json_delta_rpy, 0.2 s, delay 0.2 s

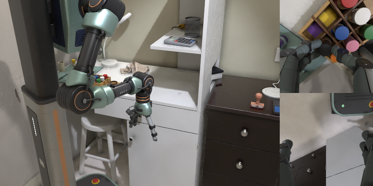R 203 -260 763, 0 0 -100, 0 100 0, 126, tips 0 -75 146, 12 74 147, -12 74 147. L 321 367 823, 1 0 -100, -36 -93 0, 17, tips 0 17 145, 12 -17 147, -12 -19 147. Base. Camera -498 -1093 1462, 57 70 -43, 77 -64 -2

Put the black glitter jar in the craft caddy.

{"left": {"position": {"x": 0.4, "y": -0.6, "z": -1.2}, "grip": 0.13, "thumb": {"thumb_x": 0.0, "thumb_y": 9.1, "thumb_z": 3.0}, "index": {"index_x": 0.0, "index_y": -7.9, "index_z": 2.9}, "middle": {"middle_x": 0.0, "middle_y": -9.0, "middle_z": 3.0}}}
